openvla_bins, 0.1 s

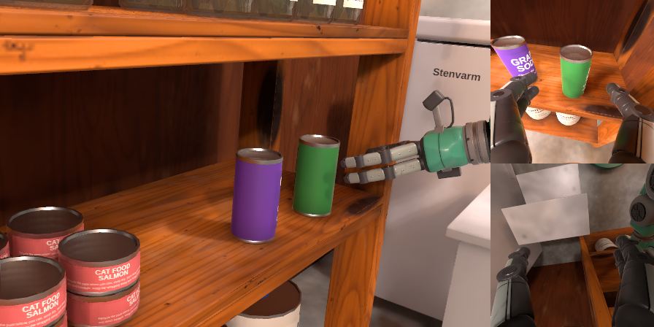R 489 -183 838, -7 96 28, -66 16 -73, 126, tips 0 -75 146, 12 74 147, -12 74 147. L 183 -4 810, -86 15 49, 46 -21 86, 105, tips 0 62 145, 12 -60 147, -12 -60 147. Camera 830, 7 -96 -28

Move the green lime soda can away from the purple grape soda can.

128 128 128 128 128 128 255 128 128 128 128 128 128 128 128 128 127 128 129 128 128 128 213 128 128 128 128 128 128 128 128 128
